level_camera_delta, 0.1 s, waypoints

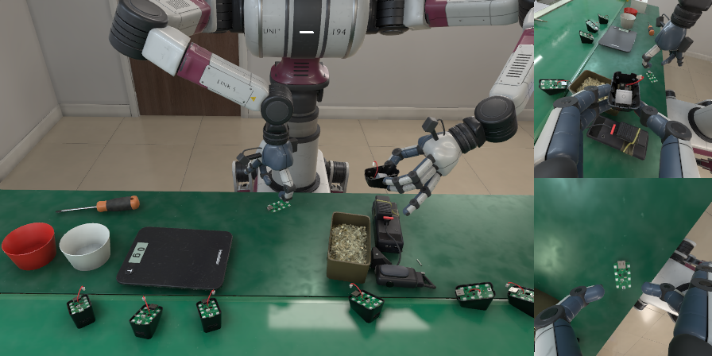R 24 603 809, 0 100 0, -52 0 85, 48, tips 0 -34 129, 23 100 131, 0 32 131, -23 102 130. L 267 494 710, -82 56 -8, -15 -7 99, 29, tips 0 23 144, 23 -24 146, 0 -23 146, -23 -80 145. Camera 655, 0 57 82, 100 -1 0

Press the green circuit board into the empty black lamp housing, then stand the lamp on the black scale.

R500504500500500500491t500504500i500502498m500495500r500502499 L500500500500500500486t500481493i500518494m500517495r500500500
